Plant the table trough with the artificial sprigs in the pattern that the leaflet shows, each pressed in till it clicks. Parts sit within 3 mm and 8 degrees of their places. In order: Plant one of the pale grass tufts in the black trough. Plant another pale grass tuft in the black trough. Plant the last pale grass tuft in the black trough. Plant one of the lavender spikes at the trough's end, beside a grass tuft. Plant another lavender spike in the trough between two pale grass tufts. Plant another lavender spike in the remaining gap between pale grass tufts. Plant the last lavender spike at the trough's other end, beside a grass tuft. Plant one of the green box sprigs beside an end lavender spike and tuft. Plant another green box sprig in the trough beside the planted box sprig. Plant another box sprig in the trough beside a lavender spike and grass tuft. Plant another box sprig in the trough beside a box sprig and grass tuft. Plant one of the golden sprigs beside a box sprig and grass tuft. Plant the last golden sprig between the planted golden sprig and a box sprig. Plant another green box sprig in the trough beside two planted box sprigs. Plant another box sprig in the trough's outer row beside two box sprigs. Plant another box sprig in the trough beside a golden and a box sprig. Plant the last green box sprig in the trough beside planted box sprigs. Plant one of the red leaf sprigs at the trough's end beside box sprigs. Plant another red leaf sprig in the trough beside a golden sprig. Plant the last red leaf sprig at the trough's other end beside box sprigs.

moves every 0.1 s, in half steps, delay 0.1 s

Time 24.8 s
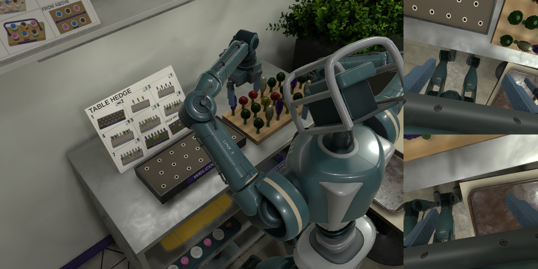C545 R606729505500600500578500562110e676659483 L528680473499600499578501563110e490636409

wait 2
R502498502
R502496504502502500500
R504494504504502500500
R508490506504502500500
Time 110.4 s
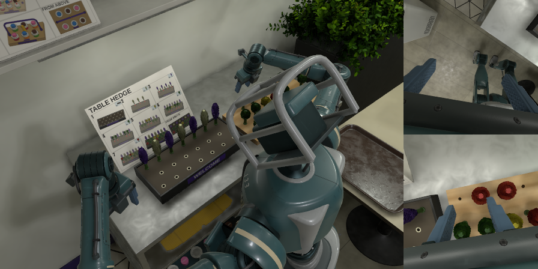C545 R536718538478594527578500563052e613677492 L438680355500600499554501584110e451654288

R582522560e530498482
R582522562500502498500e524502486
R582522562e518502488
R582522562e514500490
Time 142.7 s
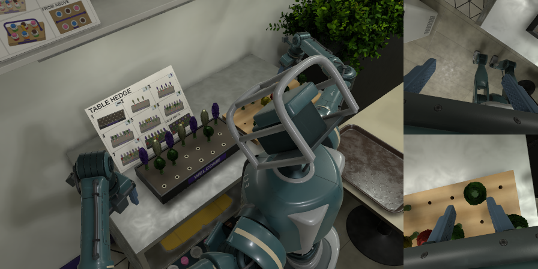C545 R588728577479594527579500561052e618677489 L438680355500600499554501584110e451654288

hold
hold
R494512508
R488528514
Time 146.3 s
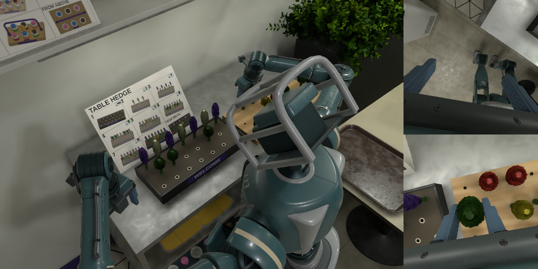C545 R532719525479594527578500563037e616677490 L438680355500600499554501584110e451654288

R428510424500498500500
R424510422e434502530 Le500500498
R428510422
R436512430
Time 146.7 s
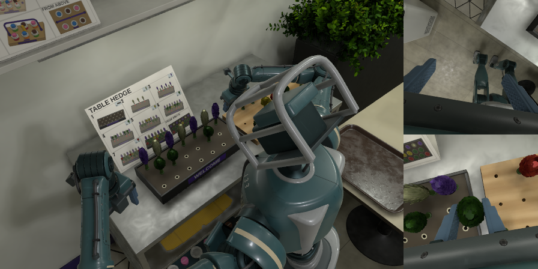C545 R514722506479594527577499563037e600678498 L438680355499600499554501584110e451654288

R448520442
R466526466
R484530484
R496520496
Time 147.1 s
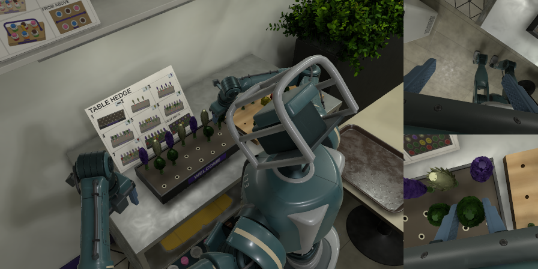C545 R506727498479594527577499563038e590680501 L438680355500600499554501584110e451654288

hold
R502500500
hold
hold
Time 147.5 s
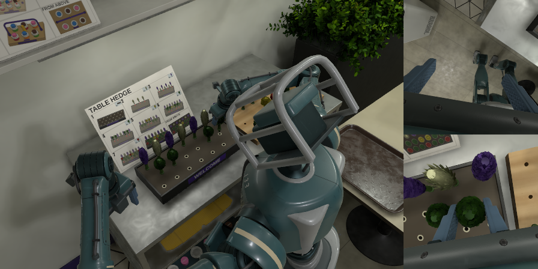C545 R506728498479594527577500563041e590681501 L438680355500600499554501584110e451654288

hold
R500502498
R502506496
R500516498
R498522504
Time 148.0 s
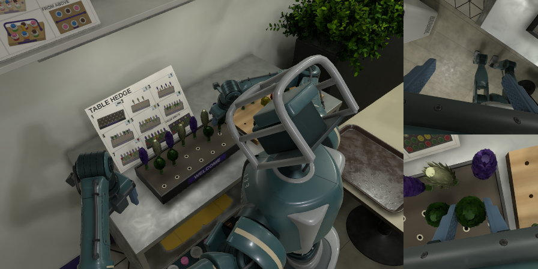C545 R506730497479594527577499563042e590681501 L438680355500600499554501584110e451654288

R498516504
hold
hold
hold
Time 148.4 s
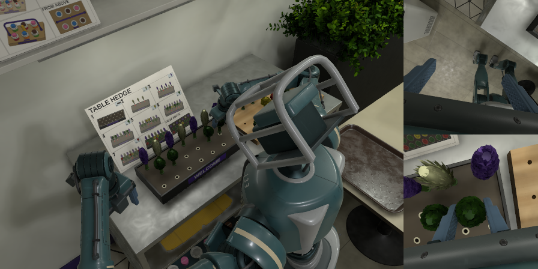C545 R506732498479594526577500563042e590682501 L438680355500600499554501584110e451654288

R500512500
R502522498
R500530498
R500528500500498502500
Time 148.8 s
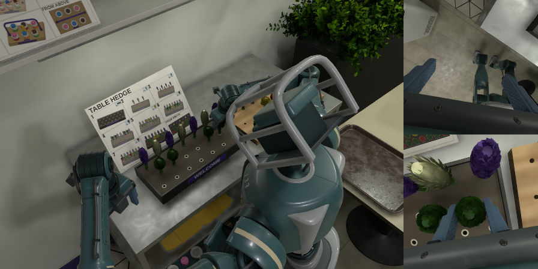C545 R506735497479594527577499563042e590683501 L438680355500600499554501584110e451654288

R500524500
R500520500
R500508500
R500496498
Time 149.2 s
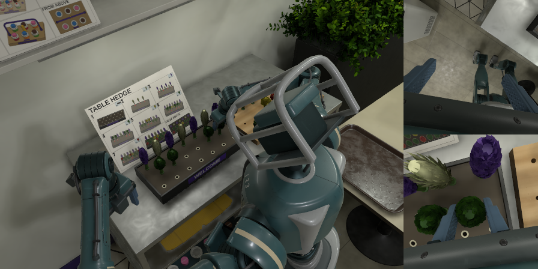C545 R506735498478594527577500564042e591683500 L438680355499600499554501584110e451654288

R500492498
hold
hold
hold
R500492498500500498510
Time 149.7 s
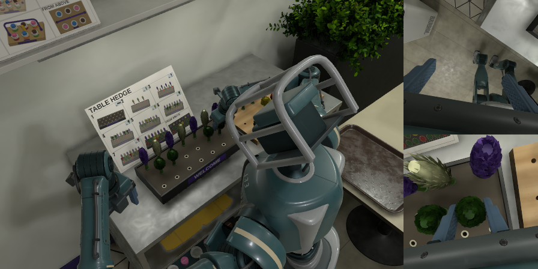C545 R506735498478594527577500564042e591683500 L438680355500600499554501584110e451654288

hold
hold
hold
R502500502
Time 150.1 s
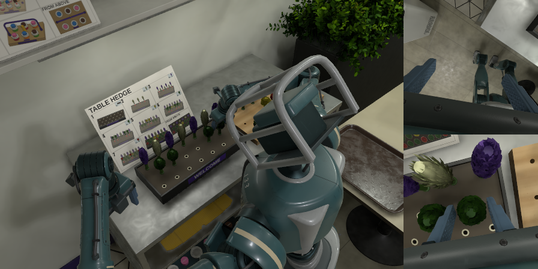C545 R506734497478594527577500564052e590683500 L438680355500600499554501584110e451654288

R504484502
R506464502
R520448508
R540440516
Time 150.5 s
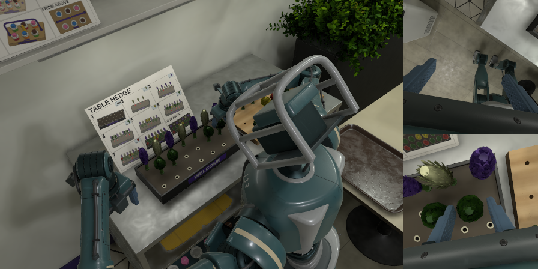C545 R508727498478594527577500564052e593681500 L438680355500600499554501584110e451654288

R568456524
R588480532500502500500
R596498538
R600506538
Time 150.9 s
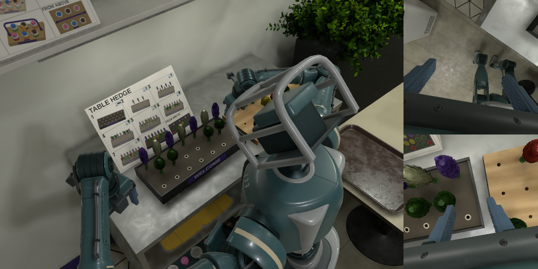C545 R523721504478594527578500563052e606678496 L438680355500600499554501584110e451654288

R598508536
R598508538e584496434
R600508538500502498500
R600508538
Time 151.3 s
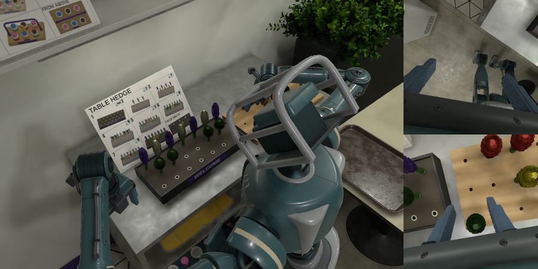C545 R547723513478594527578500563052e631676478 L438680355500600499554501584110e451654288

R600508536
R602508538500502500500
R600508538e536500440
R596508538e530508448
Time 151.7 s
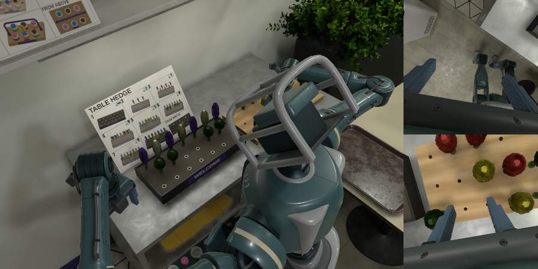C545 R566725520478594527578500562052e640674466 L438680355500600499554501584110e451654288

R586510532500502498500
R574514528
R558514520
R540510514
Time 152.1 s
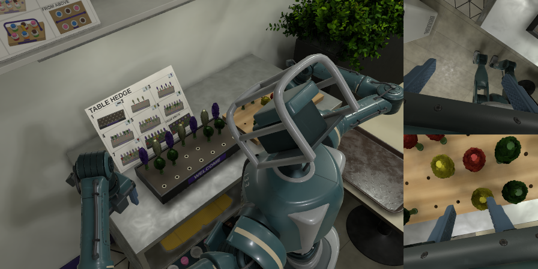C545 R585727527479594527579500561052e646675455 L438680355500600499554501584110e451654288

R520506508
hold
hold
hold
R498516502
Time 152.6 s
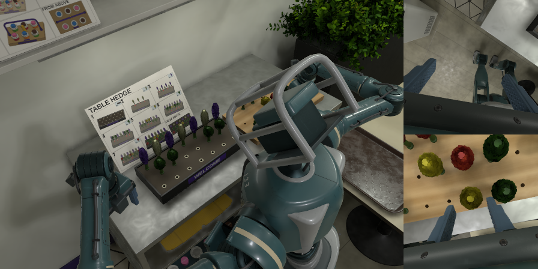C545 R588728528479594527579500561052e646675454 L438680355500600499554501584110e451654288

R494532506
R492544510
R490548512e492508518
R492542512e492512518
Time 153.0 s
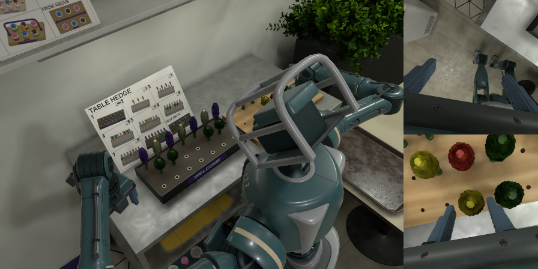C545 R587736529479594527579500561052e645675456 L438680355500600499554501584110e451654288

R494528508
R496512504
hold
R500500500
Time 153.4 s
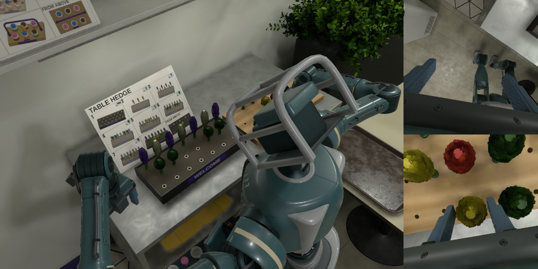C545 R585741531479594527579500561052e644677459 L438680355500600499554501584110e451654288

hold
R500500500500500500460
R500500500500500500460
R500500500500500500460
R500500500500500500460
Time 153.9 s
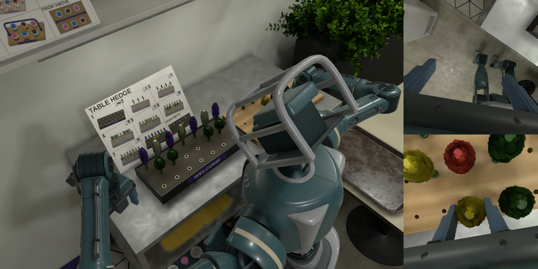C545 R585741531479594527579500561041e644677459 L438680355500600499554501584110e451654288

R500498500500500500490
R500482500500500500490
R498464498500500500490
R490444494
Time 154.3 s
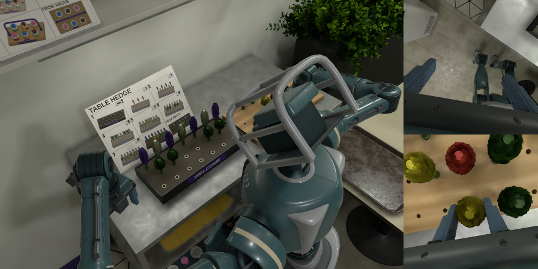C545 R585737531479594527579500561041e644676459 L438680355500600499554501584110e451654288

R476432488
R450442474
R424458460e488500524
R412468452e480504536
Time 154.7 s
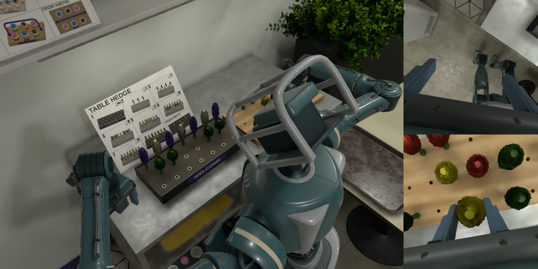C545 R578726526479594527579500561041e644675460 L438680355499600499554501584110e451654288

R412470452e476502542
R410470452500498502500e470500548
R410472450e460504556
R410472450
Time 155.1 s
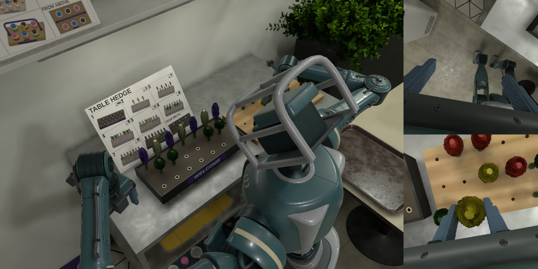C545 R556718515479594527579499562041e636676472 L438680355499600499554501584110e451654288

R410474452
R410480452
R408482448498498502500
R410484450
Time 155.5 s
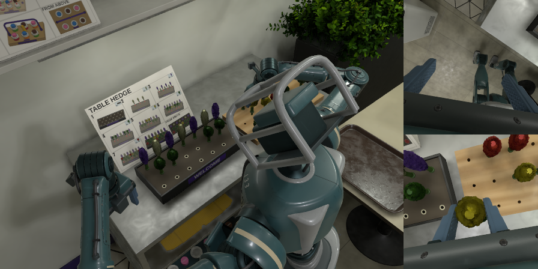C545 R536713504479594527578500562041e621676487 L438680355500600499554501584110e451654288

R408486450
R408486450
R408486450
R408484448e380496535 Le500500500
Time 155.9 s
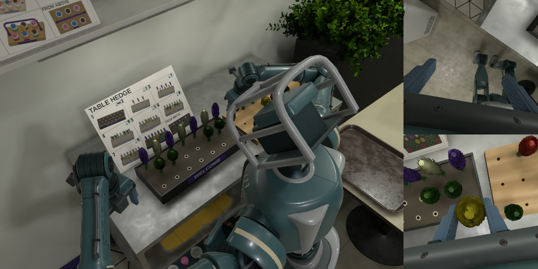C545 R516710493479594527578500562041e597678499 L438680355499600499554501584110e451654288

R408486448500498502500
R410490450
R410500450
R412518452500498500500
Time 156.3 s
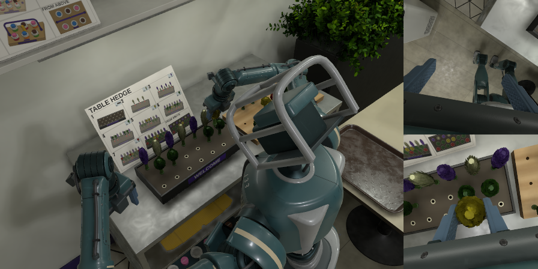C545 R499708483478594526578500563041e577677502 L438680355499600499554501584110e451654288

R418538454
R420550454
R422552456e418516478
R432548462e436514480
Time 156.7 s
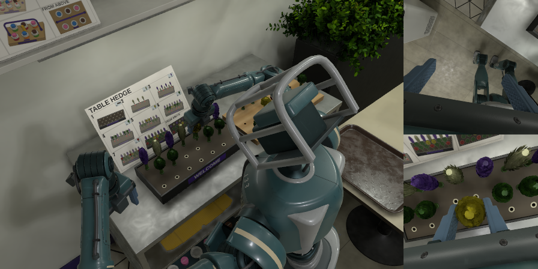C545 R480716473479594526577500563041e555680500 L438680355499600499554501584110e451654288

R446548470
R466544480
R486536492
R498522498
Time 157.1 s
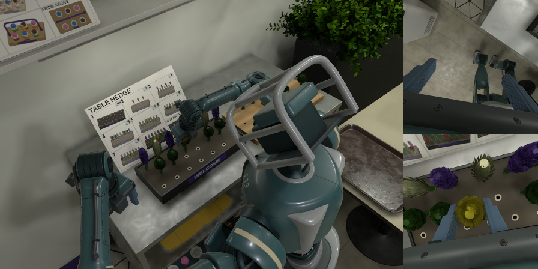C545 R470726468479594526577500563041e543683496 L437680355500600499554501584110e451654288

hold
hold
hold
R502504500
R504510500
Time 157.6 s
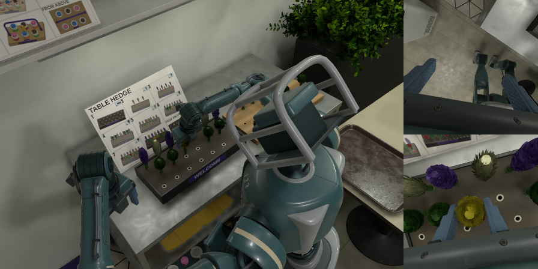C545 R470728468478594526577500563041e543685495 L438680355500600499554501584110e451654288

R502520502
R498524504
R498516504
hold
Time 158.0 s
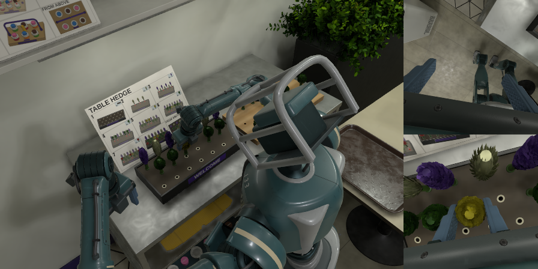C545 R470732468478594526577500563041e544687496 L438680355500600499554501584110e451654288

hold
R500500500
hold
R500506500
R500516498
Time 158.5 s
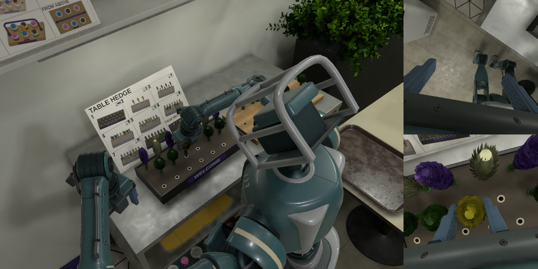C545 R470732468478594526577500563041e544687496 L438680355500600499554501584110e451654288

R500526498
R500530500
R502524500
R502526500
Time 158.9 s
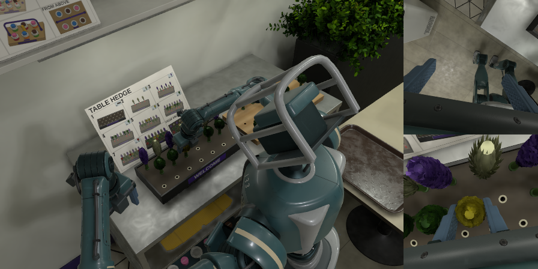C545 R471735468478594527577500563041e544689495 L438679355499600500554501584110e451654288

R500516500
R500502500
R500496500
R500494500
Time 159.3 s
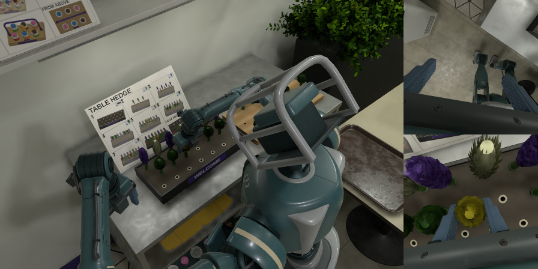C545 R470735468478594527577500563041e544689495 L438680355500600499554501584110e451654288

hold
hold
hold
R500494500500498498511
hold
